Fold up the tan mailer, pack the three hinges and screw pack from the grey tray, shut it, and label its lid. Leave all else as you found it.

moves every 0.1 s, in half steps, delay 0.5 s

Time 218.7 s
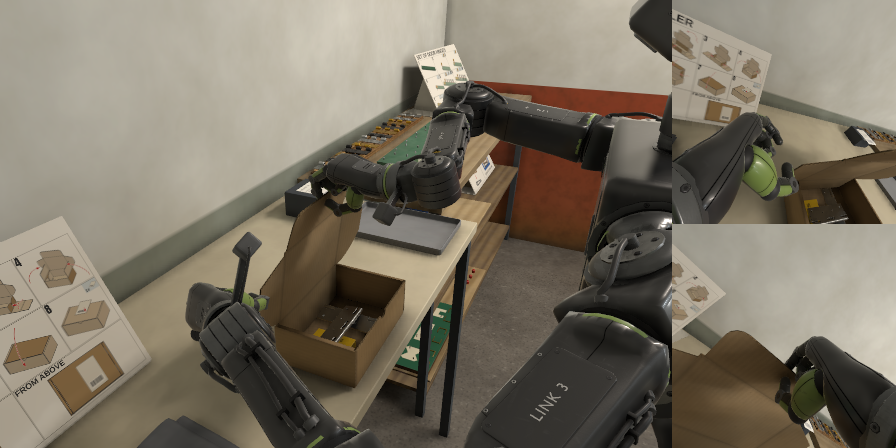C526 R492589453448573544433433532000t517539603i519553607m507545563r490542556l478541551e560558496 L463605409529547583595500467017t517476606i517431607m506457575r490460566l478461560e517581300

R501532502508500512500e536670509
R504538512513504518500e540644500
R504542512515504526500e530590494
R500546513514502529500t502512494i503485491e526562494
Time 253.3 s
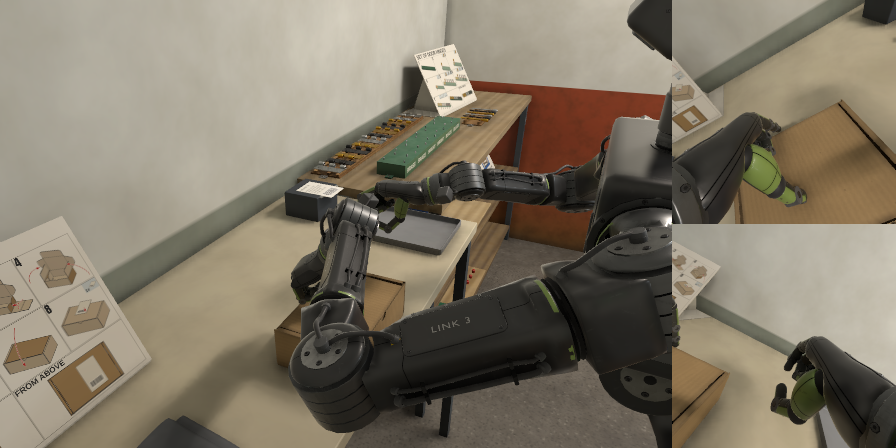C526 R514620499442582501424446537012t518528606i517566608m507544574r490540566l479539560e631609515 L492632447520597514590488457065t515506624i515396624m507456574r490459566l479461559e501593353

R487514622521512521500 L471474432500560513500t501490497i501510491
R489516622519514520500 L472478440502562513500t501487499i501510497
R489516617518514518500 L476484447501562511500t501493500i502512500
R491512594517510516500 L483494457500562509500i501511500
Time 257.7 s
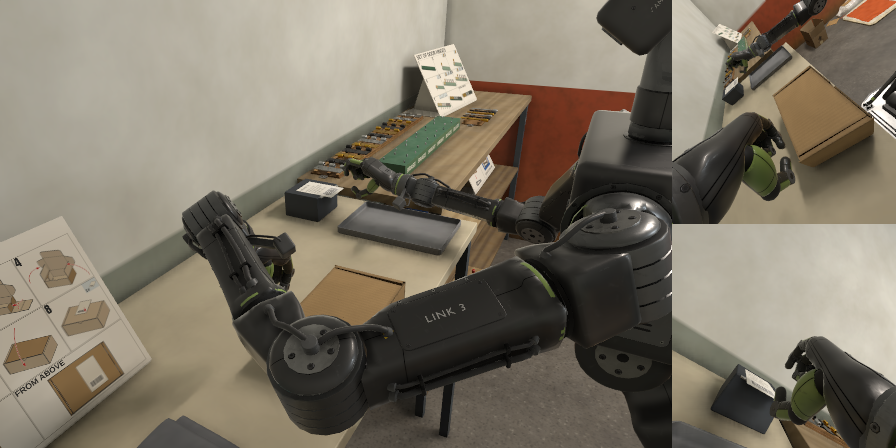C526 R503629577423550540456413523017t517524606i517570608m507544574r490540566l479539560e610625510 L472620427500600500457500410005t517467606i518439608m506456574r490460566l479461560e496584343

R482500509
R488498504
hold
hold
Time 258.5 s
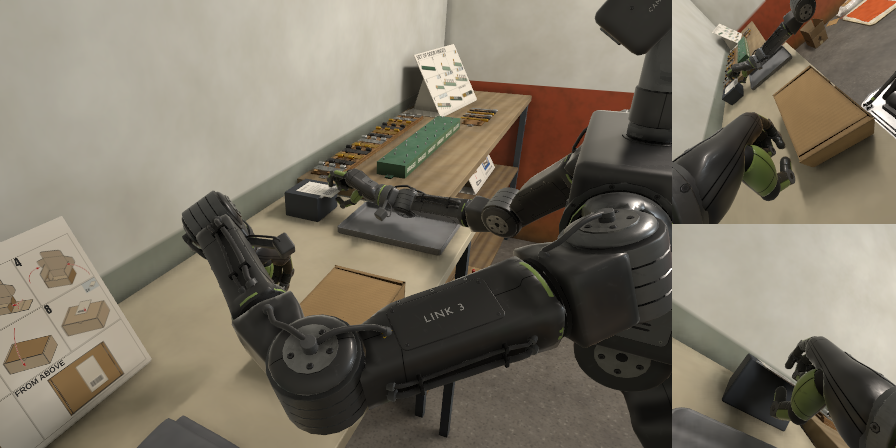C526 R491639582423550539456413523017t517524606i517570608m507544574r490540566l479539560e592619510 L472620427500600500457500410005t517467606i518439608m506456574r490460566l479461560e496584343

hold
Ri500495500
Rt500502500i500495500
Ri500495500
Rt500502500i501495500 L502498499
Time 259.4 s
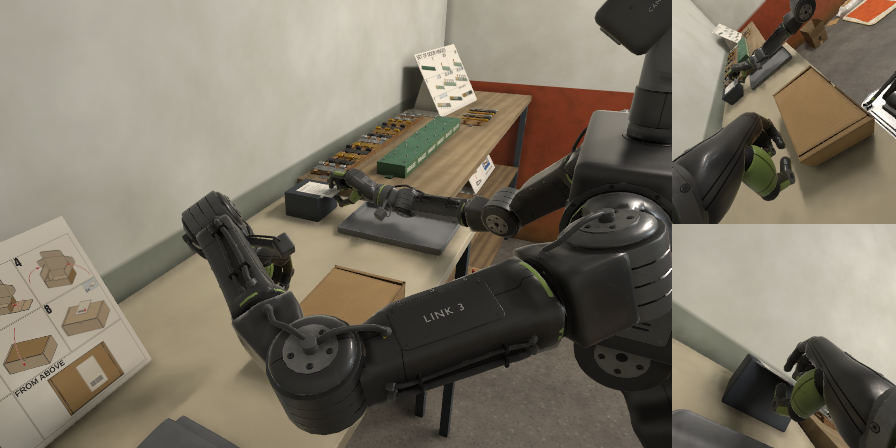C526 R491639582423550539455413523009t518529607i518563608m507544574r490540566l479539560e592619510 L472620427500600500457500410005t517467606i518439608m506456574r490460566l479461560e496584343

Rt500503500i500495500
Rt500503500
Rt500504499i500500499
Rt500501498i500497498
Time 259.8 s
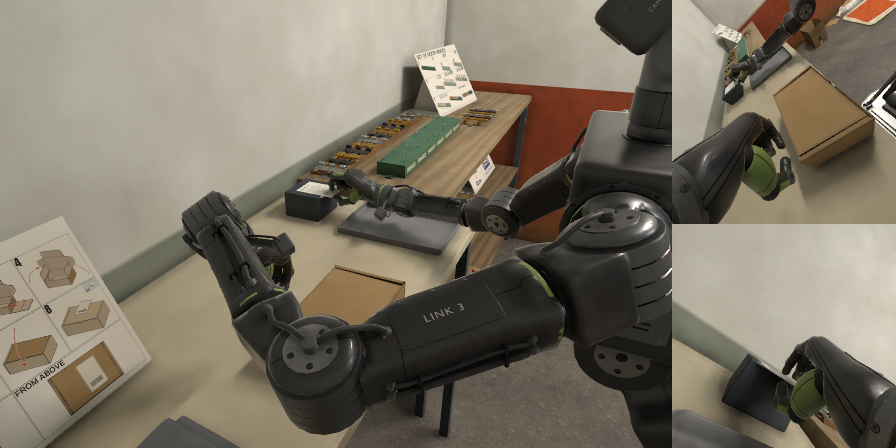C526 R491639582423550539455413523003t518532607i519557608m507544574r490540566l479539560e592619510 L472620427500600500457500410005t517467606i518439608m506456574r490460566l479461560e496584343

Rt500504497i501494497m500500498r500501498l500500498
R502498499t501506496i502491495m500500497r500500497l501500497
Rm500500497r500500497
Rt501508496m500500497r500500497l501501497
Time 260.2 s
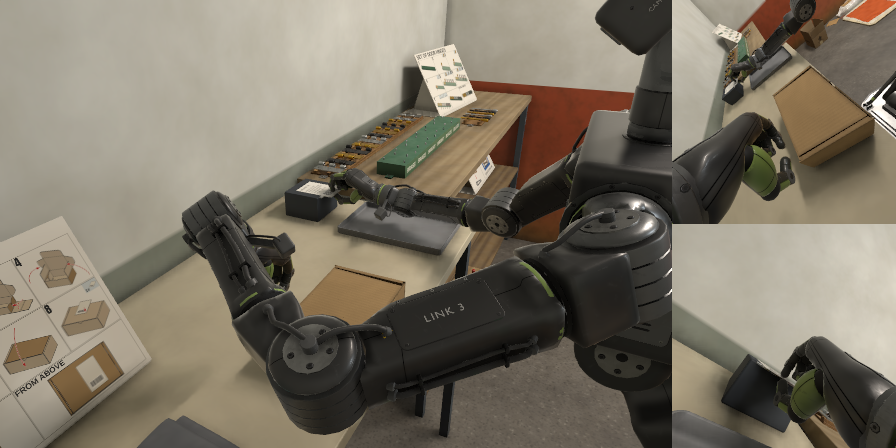C526 R491639582423550539456413523000t518535607i519553609m507544574r490540566l479539560e593620510 L472620427500600500457500410005t517467606i518439608m506456574r490460566l479461560e496584343

R504496496m500500497r500500497
R506490495i500491495m500500497r500500497l500500498
R510486493m500500497r500500497l500500498
R513482491m500500497l500500498
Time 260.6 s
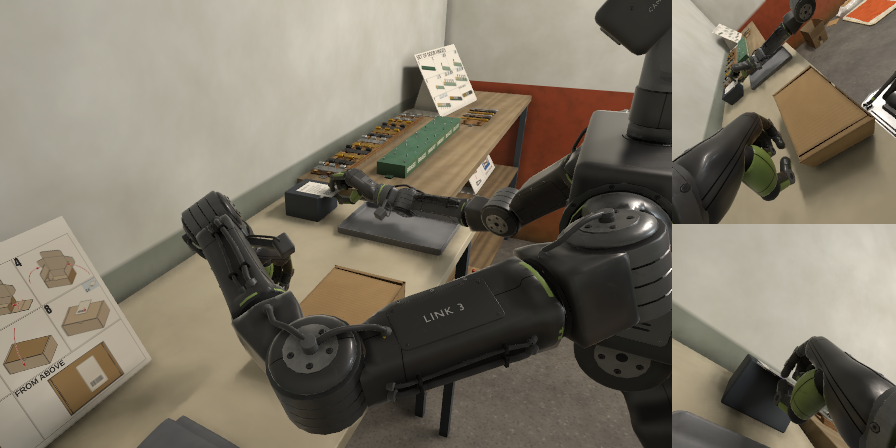C526 R491639583423550539456413523000t518535607i519553608m507544573r490540565l478539558e592619510 L472620427500600500457500410005t517467606i518439608m506456574r490460566l479461560e496584343

R519478488m500500497r500501498l500501498
R522474489i497495497m500500497r500501498l500501498
R520474490t501503498i497498499m500500497
R519472488t501501499i497500500m500501498r500501499l500501499
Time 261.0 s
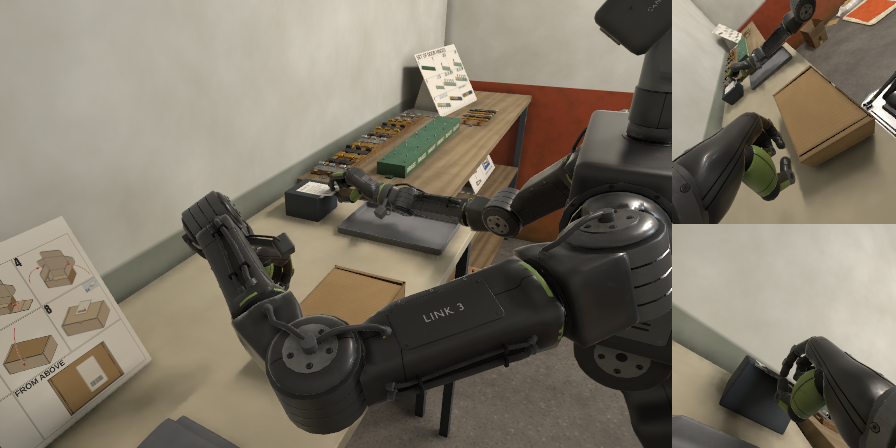C526 R491638583423550539456413523000t518537606i522552608m507544569r490540560l479540555e593620510 L472620427500600500457500410005t517467606i518439608m506456574r490460566l479461560e496584343

R522468487t502501499m500501500r499502500
R526464485t502502499l500500501
R528458484t501504498i500498499
R528452484
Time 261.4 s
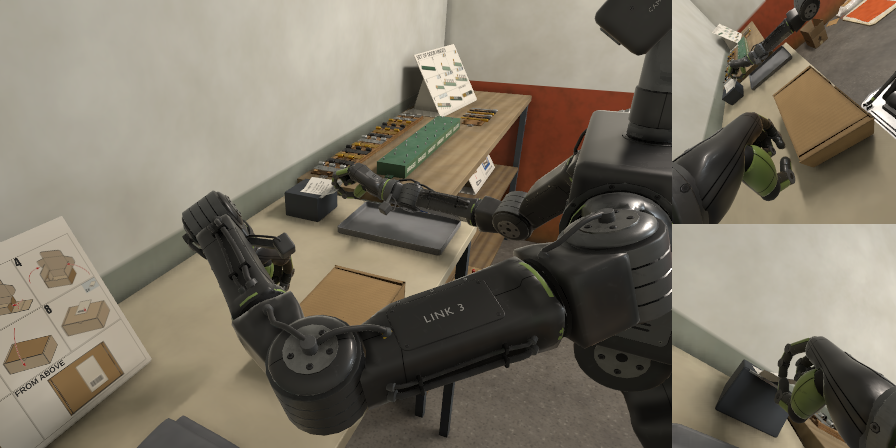C526 R495634581423550540455413523000t517538606i522549606m507544565r490541558l478541552e600622510 L472620427500600500457500410005t517467606i518439608m506456574r490460566l479461560e496584343

R526446485i501497499
R522438487t501504499l501500499
R519438488r500500499
R515440490t501505498i500496498m500500499
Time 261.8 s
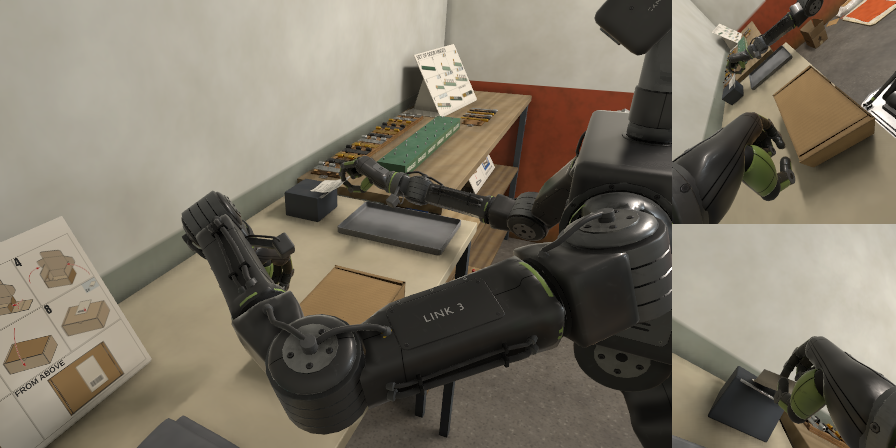C526 R498629579423550540455413523000t518537606i520550607m507545563r490542557l478542551e609623512 L472620427500600500457500410005t517467606i518439608m506456574r490460566l479461560e496584343

R512456492
R504478496t501506497r500501499l500501500
R502492499i501495497
hold
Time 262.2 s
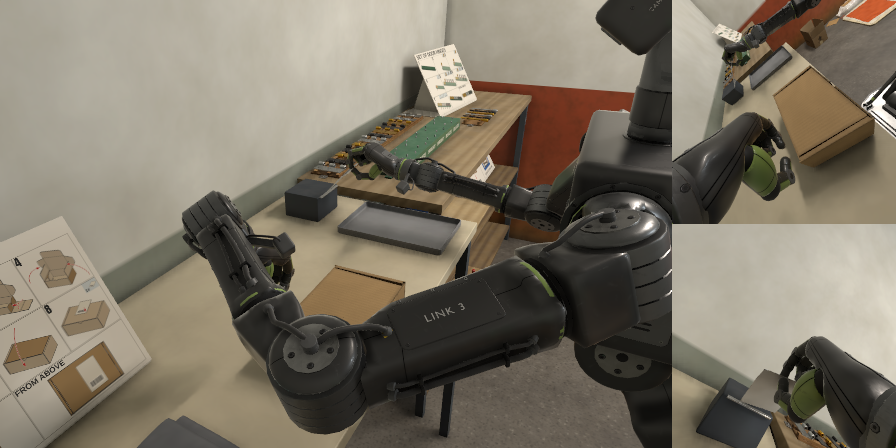C526 R505617576423550540456413523000t518538606i520549607m507545564r490543557l478541552e619619517 L472620427500600500457500410005t517467606i518439608m506456574r490460566l479461560e496584343

hold
R502496459500496500500
R503494416498494501500
R504494391495494503500t501507497
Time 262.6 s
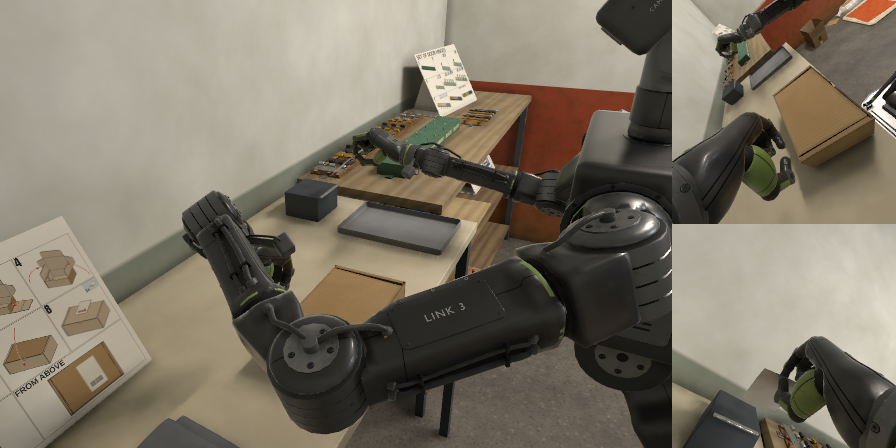C526 R507608575423550540456413523000t518538606i519550608m507545563r490542557l478541551e624614522 L472620427500600500457500410005t517467606i518439608m506456574r490460566l479461560e496584344

R503492380495494503500i501494496e520524477
R501492377495492503500t501508496i501493496
R501494377495492503500i501493495
R502494378495492503500t501508496i500492495
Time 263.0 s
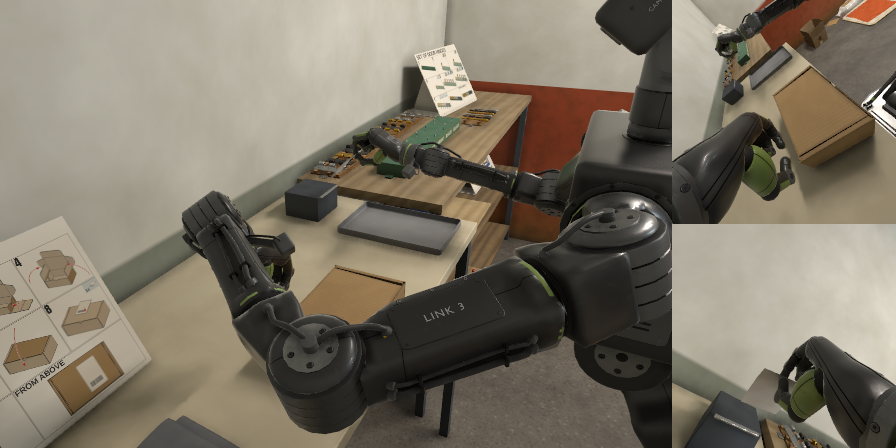C526 R507608572422550539455413523000t518538606i519550608m507545563r490543556l478542551e625614521 L472620427500600500457500410005t517467606i518439608m506456574r490460566l479461560e496584344

R502494378495492503500
R504494377495492503500e492530466
R503494380495492503500
R502492378495492503500
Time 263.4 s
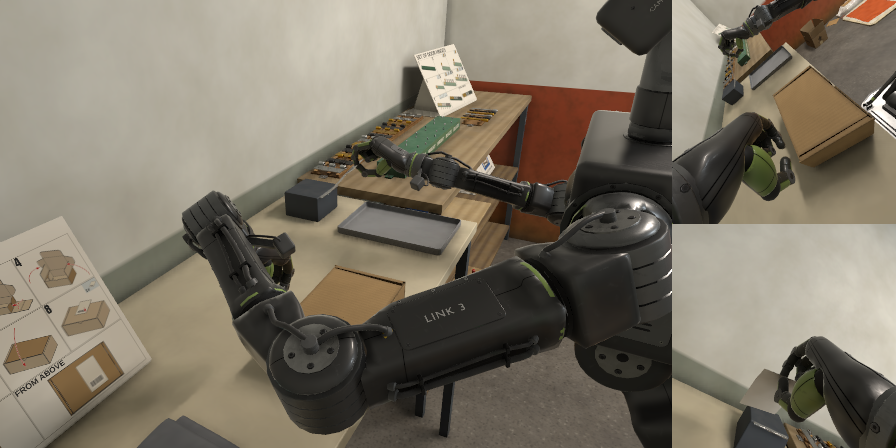C526 R507606547420550533456413524000t518539606i521550608m507545563r490543556l478542551e630620516 L472620427500600500457500410005t517467606i518439608m506456574r490460566l479461560e496584344

R502492378495492503500
R502496378495492503500e475536441
R502498378496494502500e473536431
R500500377498496501500e470536417
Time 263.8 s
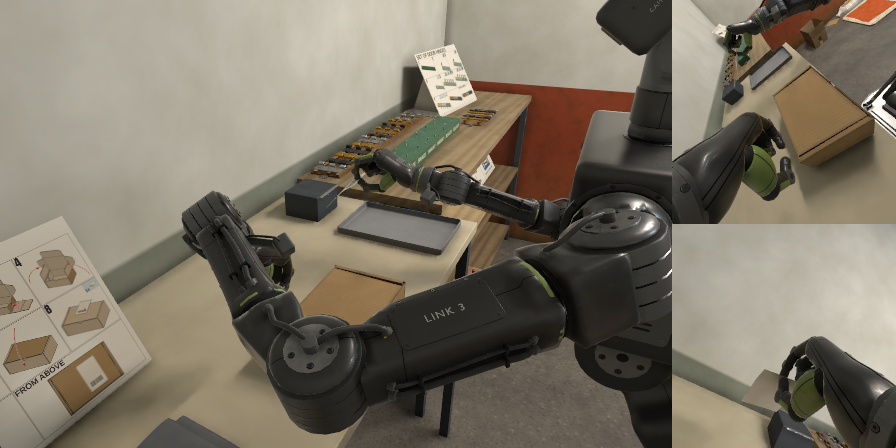C526 R507605520417549527457414525000t518539606i520550608m507545563r490543556l478542551e630627508 L472620427500600500457500410005t517467606i518439608m506456574r490460566l479461560e496584344

R498502378e469532406 L506498504
R495504377e469524410 L523504520
R495506382e464512444 L544508539
R498510396e466504468 L555510553
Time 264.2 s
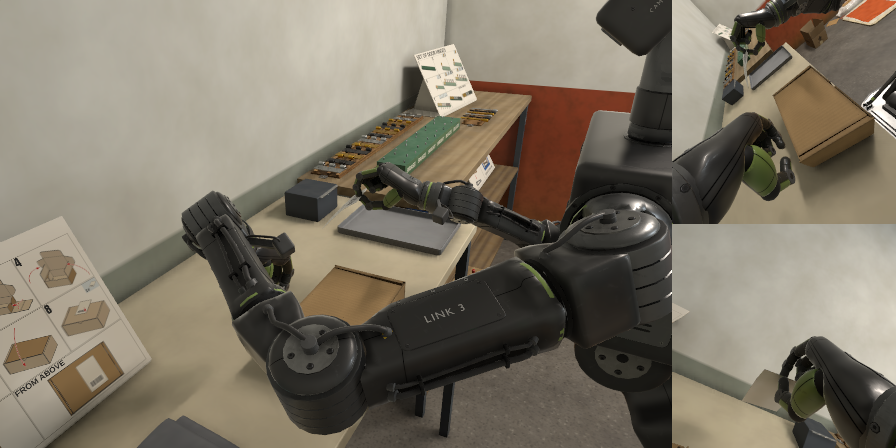C526 R507604493415549520457414527000t518539606i520550608m507545563r490543556l478542551e625636496 L472620427500600500457500410005t517467606i518439608m506456574r490460566l479461560e496584344

R499518420e482504464 L559510556501498502500
R499530453e504504471 L550508547
R503536483 L537506533
R504522498 L521502516
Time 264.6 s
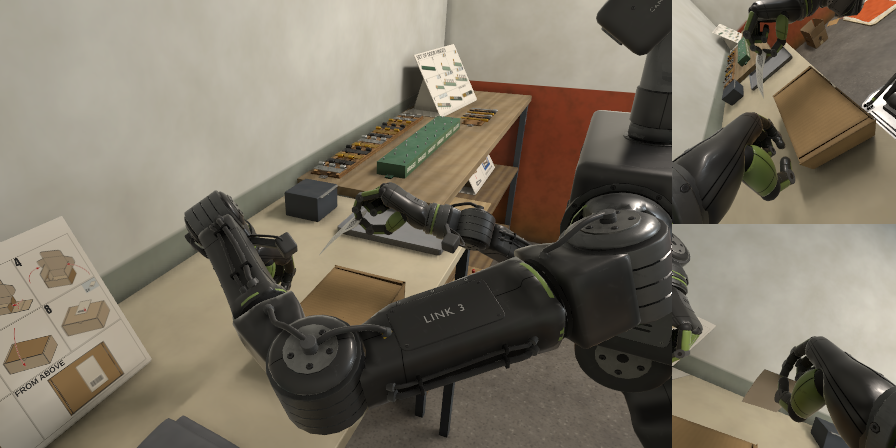C526 R506604467414548519457414527000t518539606i520550608m507545563r490543556l478542551e619643477 L474621428500600500457500410005t517467606i518439608m506456574r490460566l479461560e496584344

R503508501 L510500506
hold
hold
hold
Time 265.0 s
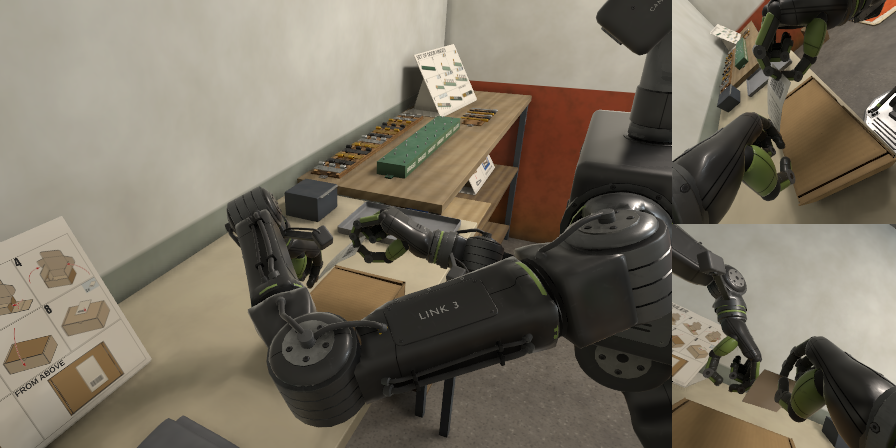C526 R505608449414548519457414527000t518539606i520550608m507545563r490543556l478542551e615644469 L485623439500600500457500410005t517467606i518439608m506456574r490460566l479461560e496586349

hold
hold
Rt503508496
R502498504
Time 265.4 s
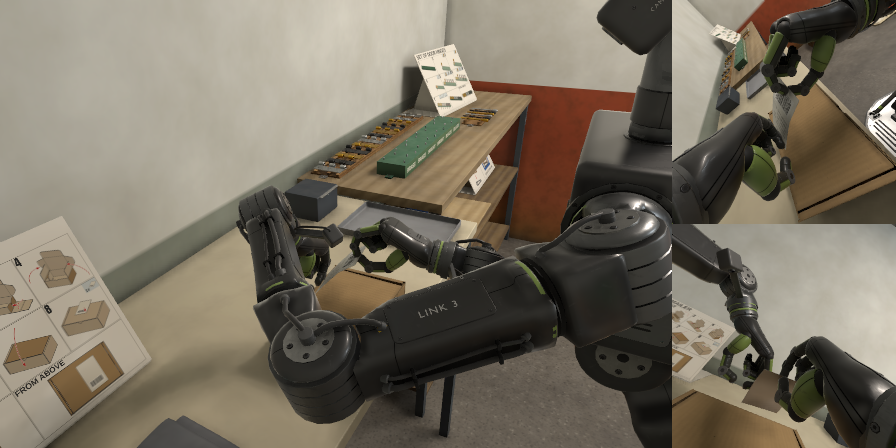C526 R505612448414548518457414527000t518539606i520550608m507545563r490543556l478542551e617644469 L487624441500600500457500410005t517467606i518439608m506456574r490460566l479461560e496587350

hold
hold
hold
R503510501500502500500
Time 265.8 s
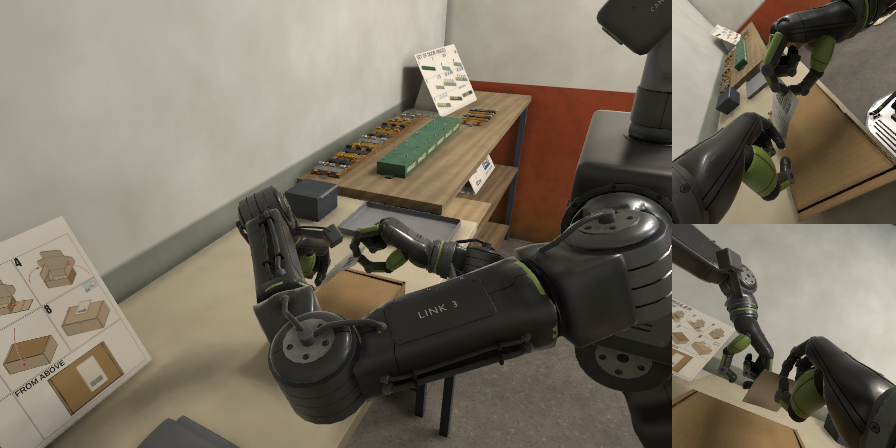C526 R505612448414548518457414527000t518539606i520550608m507545563r490543556l478542551e617644469 L487624441500600500457500410005t517467606i518439608m506456574r490460566l479461560e496587350

R501522502500506500500
R500526500500508500500
R502526499500506500500
R504528498
R508526498
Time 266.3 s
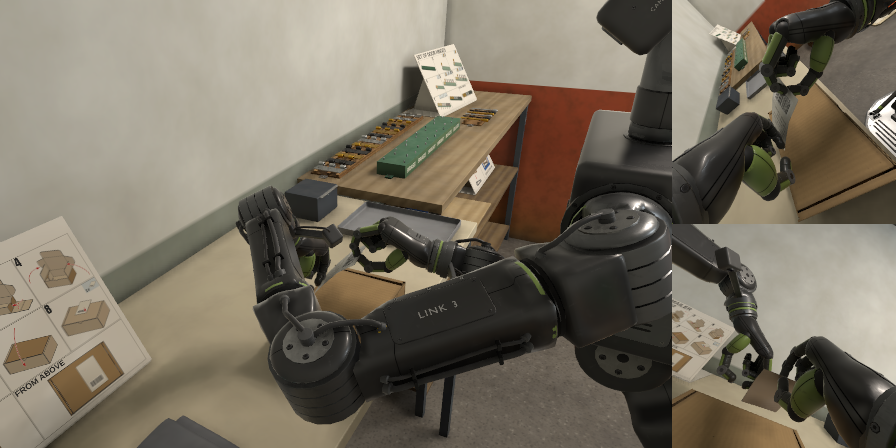C526 R505612449414548518457414527000t518538606i520549608m507545563r490543556l478542551e617644469 L487624441500600500457500410005t517467606i518439608m506456574r490460566l479461560e496587350

R512524496
R515524495
R515522495
R518522496
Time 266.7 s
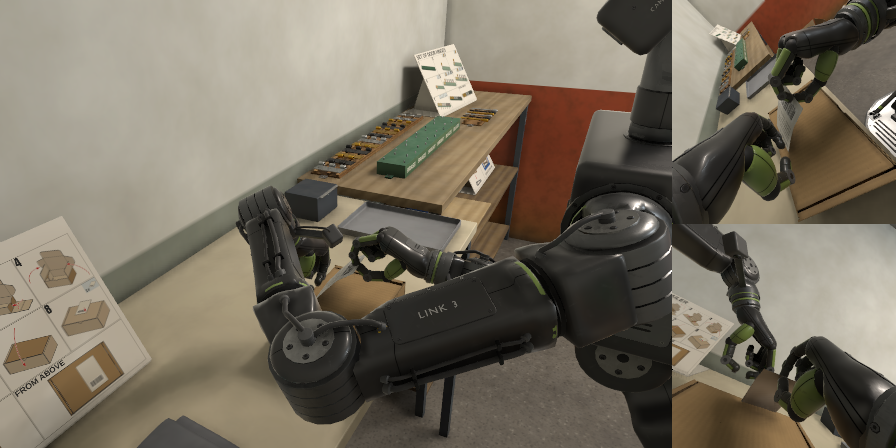C526 R505616449415548522458414528000t518538606i520549608m507545563r490543556l478542551e619644466 L487624441500600500457500410005t517467606i518439608m506456574r490460566l479461560e496587350

R518522496e514500506
R517520494e512500505
R512510496e505500502
R504502500e502500499
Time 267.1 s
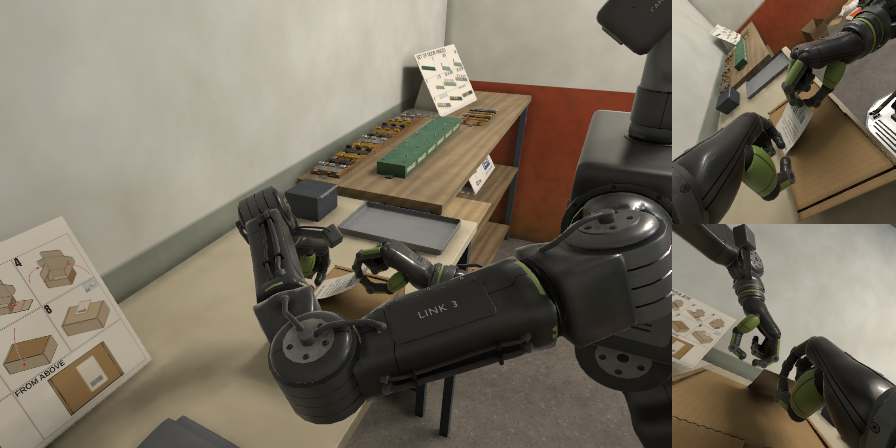C526 R507622448415548522458414529000t518538606i520549608m507545563r490543556l478542551e623644466 L487624441500600500457500410005t517467606i518439608m506456574r490460566l479461560e496587350

Re497500499
hold
L504500504t500499500i500501500
L514512524t500497499i500503499m500500499r500500499l500500499
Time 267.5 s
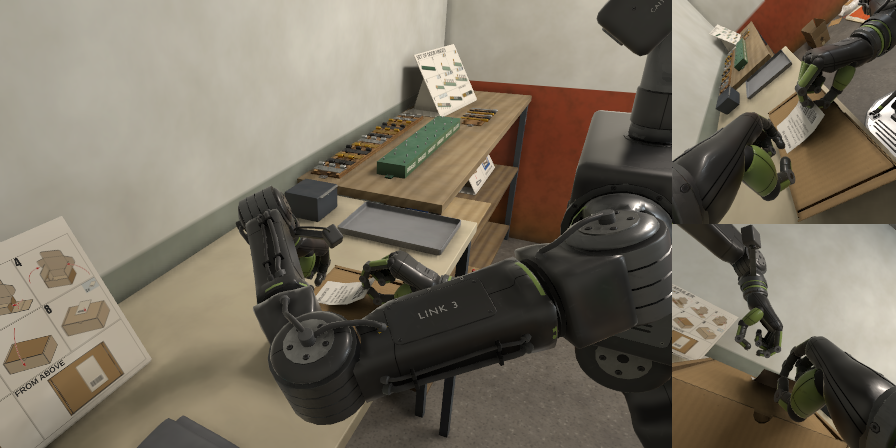C526 R510628447415548522458414529000t518538606i520549608m507545563r490543556l478542551e626644467 L487624441500600500457500410005t517467606i518439608m506456574r490460566l479461560e496587350

L525524546t500498500i500503500m499500500r499500500l501500500
R503498501 L530530556t500497498i500503498m500500499r500500499l500500499
L528530553t500499500i500501500m500500501r500500501l500500501
L520528537t500499499i500503499m501500500r500500499l500500499
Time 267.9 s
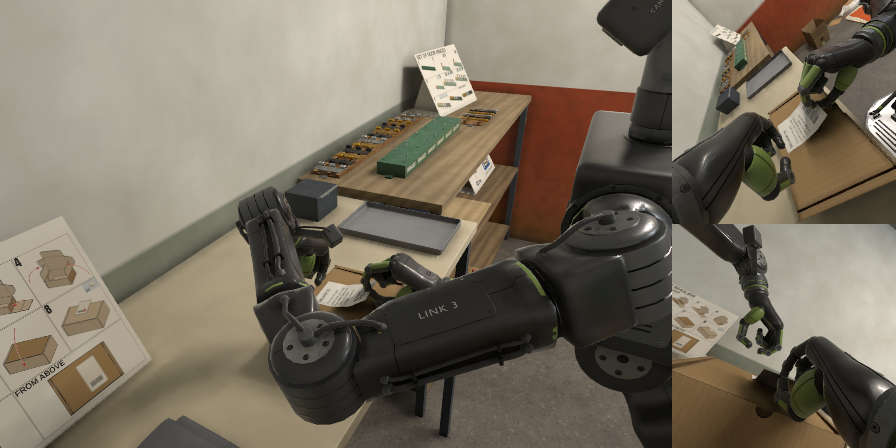C526 R510628447415548522458414529000t518538606i520549608m507545563r490543556l478542551e627644467 L487624441500600500457500410005t517467606i518439608m506456574r490460566l479461560e496587350

L512526519t501496498i501505498m500500497r500500497l501500497
L505522506t500501500i500501500m499500500r499500500l501500500
L503518501t500502502i500497502m500500501r500500502
L503516501m500500502r500500502l500500502
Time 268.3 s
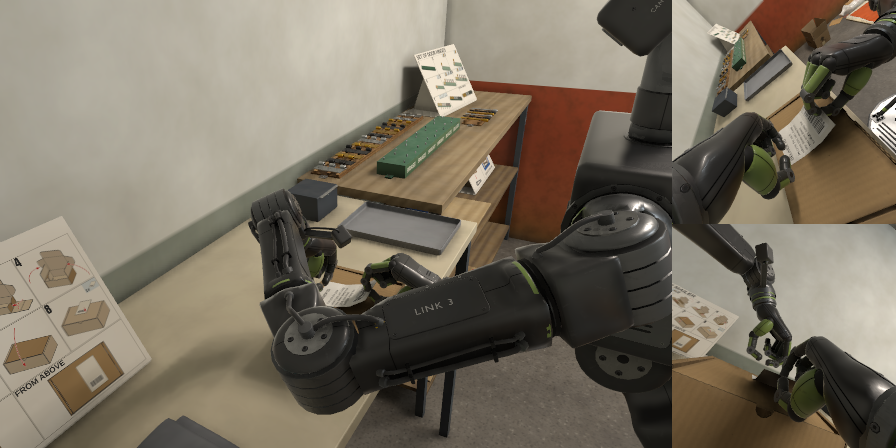C526 R510628447415548522458414529000t518538606i520549608m507545563r490543556l478542551e627644467 L491628449500600500457500410001t517465606i518441607m506456574r490460566l479461559e496590357

L503514501t500501501m500500501
L504512498i499498501
L504512498i499497502
hold
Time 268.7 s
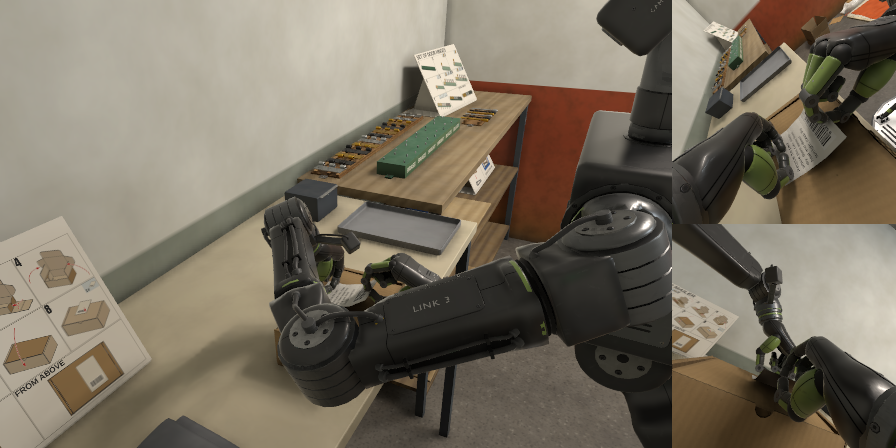C526 R511628447415548522458414529000t518538606i520549608m507545563r490543556l478542551e627644467 L494634454500600500457500410000t518462604i519445606m506457572r490460564l479461558e497593361

Lt500501502i499497503
Rt502506497i500494496 Li498496503
R504494498t501502499i500498499
R504490498t500499500i500501500 Li498495504
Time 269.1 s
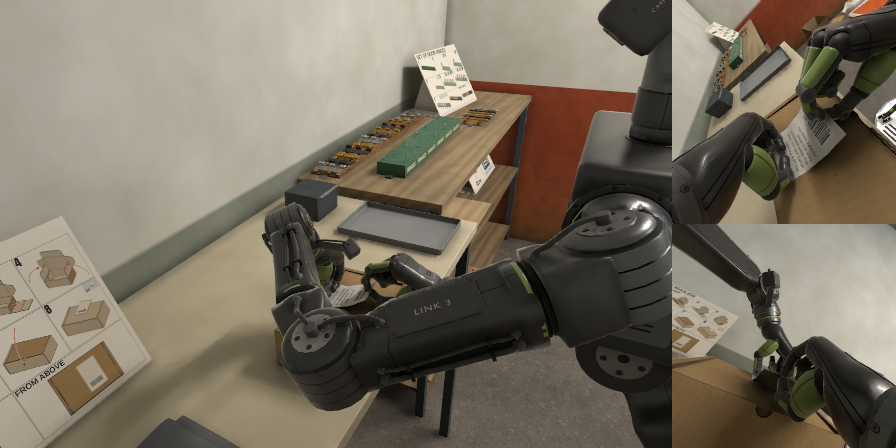C526 R511628447415548522458414529000t519538606i520549608m507545563r490543556l478542551e626644467 L494636455500600501458501409000t518464605i519443606m506457574r490460566l479461560e497594361

R504486498t500497500i499503501
R505484497t500495501i500505501
R509484496t500490500i499513500m500499505r500498503l501498503 Lt500501502i498494504
R513482496t500490499i497511499m500498507r500499503l500499503
